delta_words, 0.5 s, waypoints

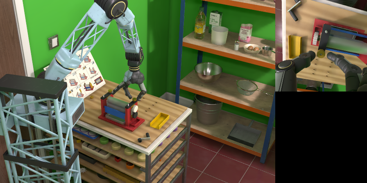R -21 1156 1894, 0 100 -1, -91 0 41, 30, tips 0 -27 175, 30 125 157, 0 26 178, -30 125 157. Base. Camera 1347, 0 51 86, 100 0 0

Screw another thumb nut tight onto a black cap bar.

R near 1 ccw 36 close 1t500500500i500500500m500499500r500499501 B500500500
